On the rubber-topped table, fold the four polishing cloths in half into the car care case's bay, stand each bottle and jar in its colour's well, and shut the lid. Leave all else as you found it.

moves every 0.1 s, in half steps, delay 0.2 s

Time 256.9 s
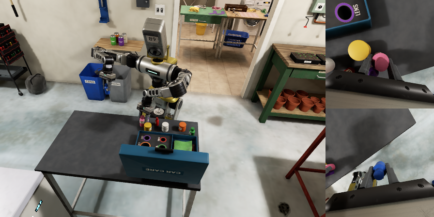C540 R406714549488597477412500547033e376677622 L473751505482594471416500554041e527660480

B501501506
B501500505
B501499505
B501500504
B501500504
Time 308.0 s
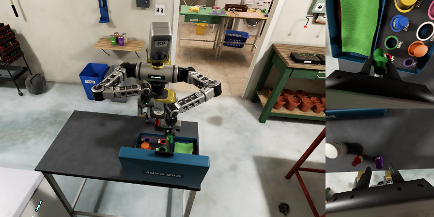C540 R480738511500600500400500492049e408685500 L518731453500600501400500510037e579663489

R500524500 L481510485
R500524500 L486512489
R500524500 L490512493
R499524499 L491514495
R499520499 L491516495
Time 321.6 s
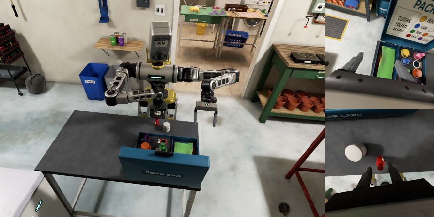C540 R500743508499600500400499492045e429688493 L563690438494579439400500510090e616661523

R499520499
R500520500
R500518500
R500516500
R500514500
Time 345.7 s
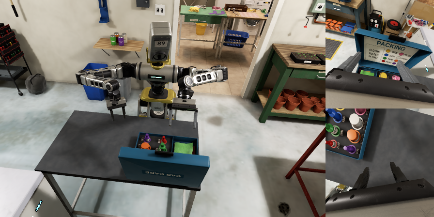C540 R440715475512596474409500459059e377677530 L528665411492558419400500509102e588646501

R476496543497484497500 L464490469493500499500
R478498537497486497500 L465492470492500500503
R481498532499488499500 L467492471493500502500
R485498524497492500500 L471492475496500502500
R491500516499494499500 L477494478497500500500
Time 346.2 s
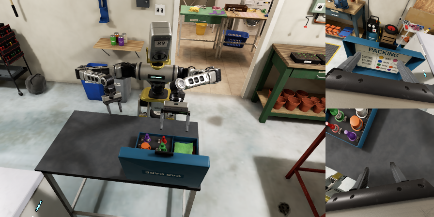C540 R433715487518594472415500447059e370679546 L518662403492553415400500509105e577645496

R495500509 L483496484497500500500
L488498489497500500500
L494498495497500500500
hold
L500500500
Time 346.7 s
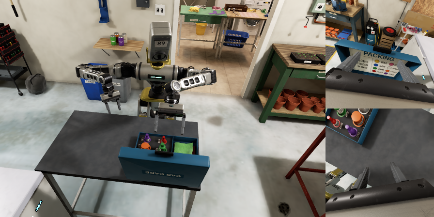C540 R431714490520594472417500444059e368679553 L513661398492551414400500509105e570646493

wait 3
L498504493
L495510485497502500500
L491516475
L489520468497502500500
L486522462494502500500
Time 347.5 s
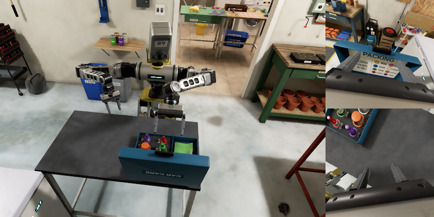C540 R431714490520594472417500444059e368679552 L512662396492550414400500510105e569647492

L489526459494500500500
L489524462496500502500
L491520466496500502500
L494516472
L496514475497500500500
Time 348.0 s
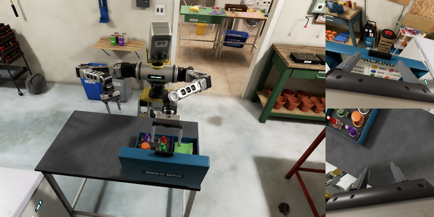C540 R432714490520594472417500444059e368679552 L509668387491547412401500511105e563652488

L496512475
L498514476
L498512479497500500500
L498510482
L498508487
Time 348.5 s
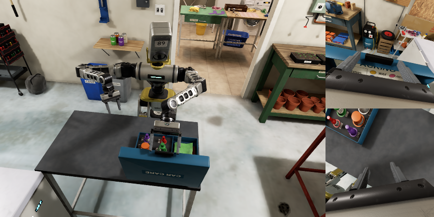C540 R432714490520594472417500444059e368679552 L508672379490545411401500511105e556657486

L497504492
hold
hold
hold
L501500499500500500494
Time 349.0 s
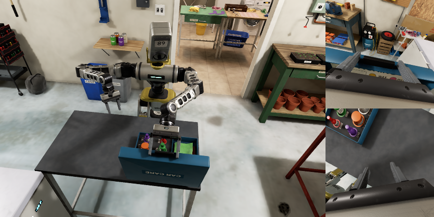C540 R431714490520594472417500444059e368679552 L508674376490544411401500511105e553659485

hold
L500500500500500500494
hold
L500500500500500500494
hold
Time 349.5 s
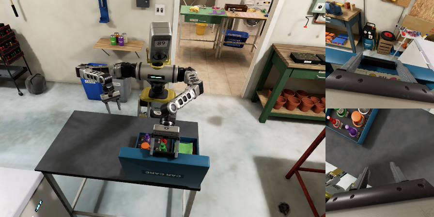C540 R432714490520594472417500444059e368679552 L508674376490544411401500511093e553659485

L500500500500500500494
hold
L499500501500500500494
hold
hold
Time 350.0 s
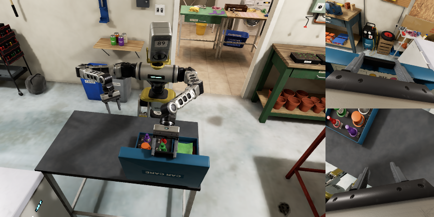C540 R432714490520594472417500444059e368679552 L508674376490544411401500511081e553659485

hold
L499500501500500500494
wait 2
L497500506
L499498513503500500500
L501496523
L501494531506502500500e527476509
L503492541507500498500
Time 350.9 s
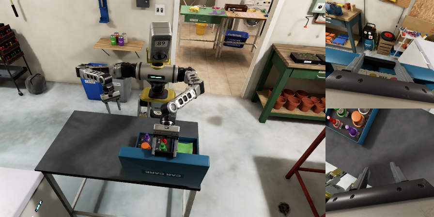C540 R432714490520594472417500444059e368679552 L508673377491544410401500510080e554658485

L503492549508500500500
L504492556510500498500
L505494565513500498500
L505498571513500498500
L506500572516500498500
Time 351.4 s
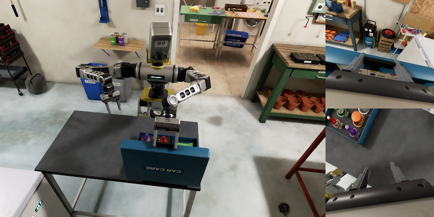C540 R432714490520594472417500444059e368679552 L509671388491547412401500510080e564652488

L506506572516502498500
L506508572516500498500
L505512573516502498500
L505516571516502498500e527484520
R500500500 L505520571516500498500
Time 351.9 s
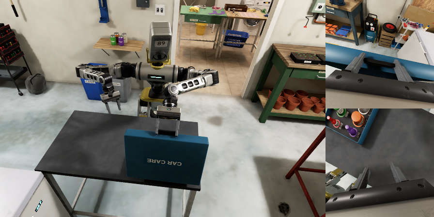C540 R432714490520594472417500444059e368679552 L511671406491554416401500510080e575647494

L505522568514500500500
L505524565516500498500
L505526559514500500500
L504526556513502498500
L503526552511502500500
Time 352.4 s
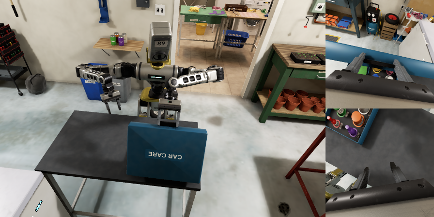C540 R432714490520594472417500444059e368679552 L513676424492562422401500510080e582644499

L503524547511500500500e513496510
L503524541510500498500e510494510
L501520534507502498500
L501516528506500500500
L500508517
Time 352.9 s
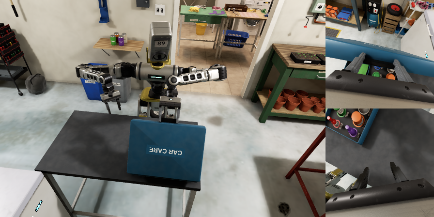C540 R432714490520594472417500444059e369679552 L515683437492569428401500510080e587644501

L499502507503502500500
L499498501
hold
L499498501
L499502507
L499506513503500500500
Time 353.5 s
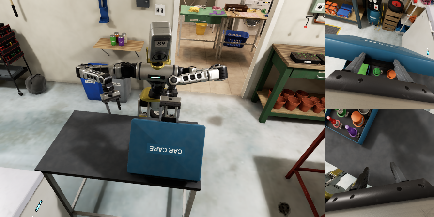C540 R432714490520594472417500444059e368679552 L515685441493571430401500511080e588644502

L501512520506500500500
L501518528507502498500
L502526535508500500500
L503530541508502500500
L503536544511502500500
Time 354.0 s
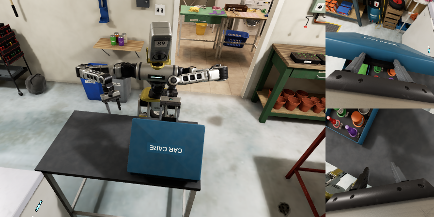C540 R432714490520594472417500444059e369679552 L515689445493572431401500510080e589645502

L503542547511502500500
L503550549514502500500e506506500
L504554548514502500500
L504558545514502500500
L504562542514502500500
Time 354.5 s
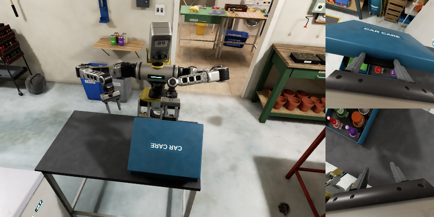C540 R432714490520594472417500444059e368679552 L517699457493578437401500510080e591647502

L503564538514502500500
L504564534513502498500
L502562530513502498500e495518487
L502562527514502500500e494518489
L502560521513502498500
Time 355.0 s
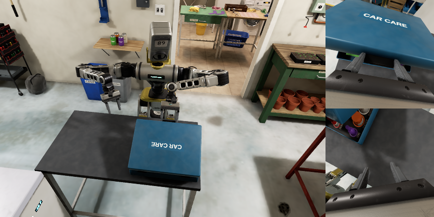C540 R432714490520594472417500444059e368679552 L518715467494583445401500510080e591651500

L502558518511502500500
L500552514508502500500
L500548511508502500500
L500544508
L500540506506502500500
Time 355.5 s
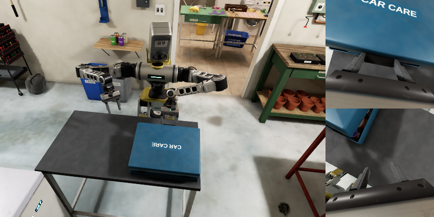C540 R432714490520594472417500444059e368679552 L518730473495587452401500510080e589657496

L500534506e494512492
L500530503504502501500
L500524503
L500518503503502500500
L500514500
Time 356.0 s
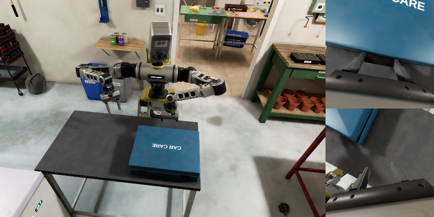C540 R432714490520594472417500444059e368679552 L518739475495589455401500510080e587662493

L500510500
L500508500
L500506500
hold
hold
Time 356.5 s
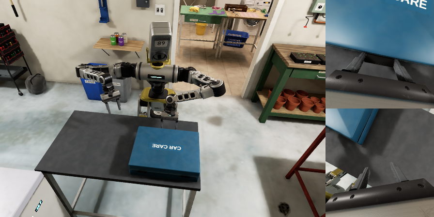C540 R432714490520594472417500444059e368679552 L518741475496589455401500510080e587664492

L500506500
L500508500
L500510500
L500512500
L500514500
L500514500
L500512500
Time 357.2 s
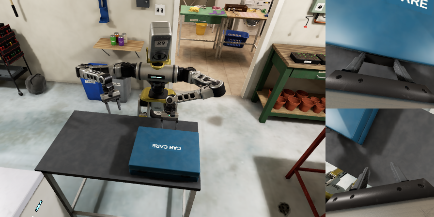C540 R432714490520594472417500444059e368679552 L518743475496589455401500510080e587665492

L500512500
hold
L500510500
hold
L500512500
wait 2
L500508500
L500506500503502500524
hold
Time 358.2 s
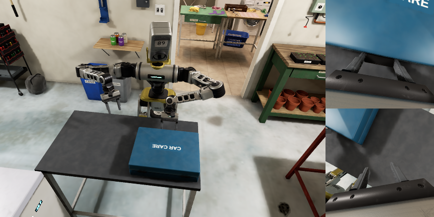C540 R432714490520594472417500444059e368679552 L518744475496589455401500510080e586666491

hold
L500500500
L500496500
L499490504503500500500
L499482510506500500500
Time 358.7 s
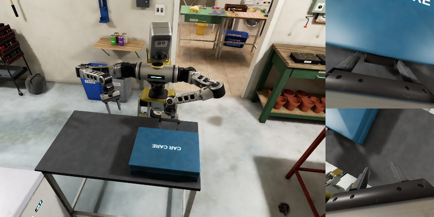C540 R432714490520594472417500444059e368679552 L519744475495590456401500511104e587666491

L500474514510500498500
L502468516513500498500e510470512
L505464515514500500500e512470517
L506462514514502500500
L509460514516502498500
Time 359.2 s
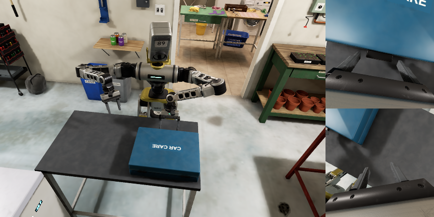C540 R432714490520594472417500444059e368679552 L519738478496593463401500511104e588662493

L510456512516502498500
L512456514516502498500
L515458514516504498500
L516460512513504498500
L517464508511504497500
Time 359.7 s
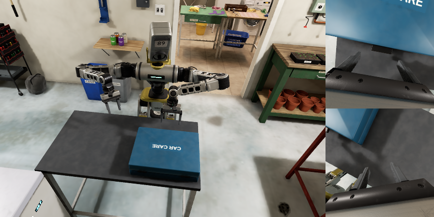C540 R432714490520594472417500444059e368679552 L521727482496597476401500513104e593656499

L519468509511504497500
L520472508510504498500
L524472506507504498500
L527474506507506498500
L527474506507506498500
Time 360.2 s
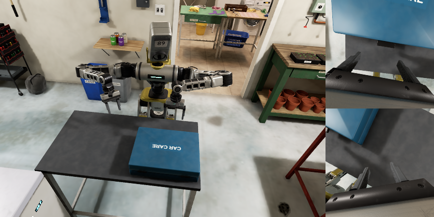C540 R432714490520594472417500444059e368679552 L526718485497599486401500517104e598654503

L528476505507506498500e520498522
L526480505504506498500e518496522
L521484504504504498500
L517488502504502498500
L511492500503502500500
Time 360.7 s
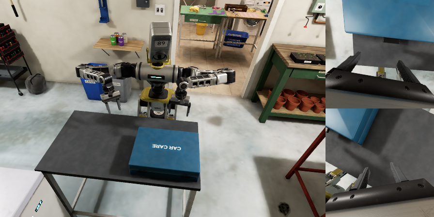C540 R432714490520594472417500444059e368679552 L533711486498600492403500522104e604654509

L506496500
hold
hold
hold
hold
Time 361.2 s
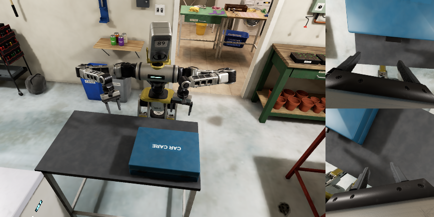C540 R432714490520594472417500444059e369679552 L536710486498600493403500523104e606655511

hold
hold
hold
hold
hold
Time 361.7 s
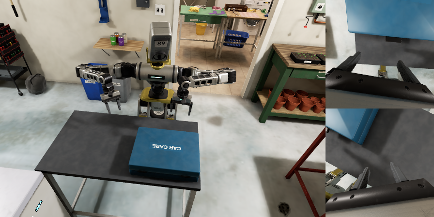C540 R432714490520594472417500444059e369679552 L536710486498600493403500523104e606655511

done
